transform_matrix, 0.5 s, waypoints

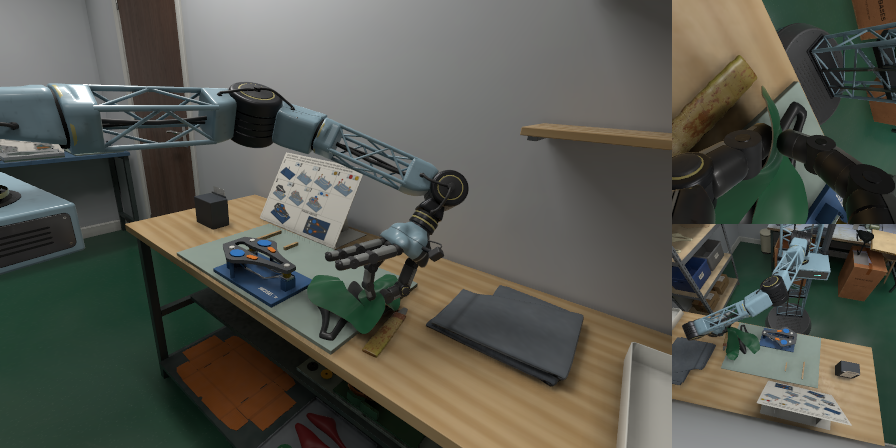R 561 -457 107, -60 27 -76, -55 55 63, 0, tips 0 -18 177, 30 124 158, 0 4 173, -30 125 157. Base. Camera -36 -726 514, 79 50 -36, 55 -84 4
matrix: -0.580 -0.555 -0.596 0.561 -0.795 0.546 0.265 -0.457 0.178 0.628 -0.758 0.107; gripper: 0.000; thumb: 0.000 -0.018 0.177; index: 0.030 0.124 0.158; middle: 0.000 0.004 0.173; ring: -0.030 0.125 0.157
base: 0.000 0.000 0.000

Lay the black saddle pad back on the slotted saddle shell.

matrix: -0.501 -0.545 -0.673 0.541 -0.807 0.576 0.134 -0.501 0.314 0.610 -0.727 0.127; thumb: 0.000 -0.013 0.176; index: 0.030 0.125 0.156; middle: 0.000 -0.007 0.167; ring: -0.030 0.127 0.154
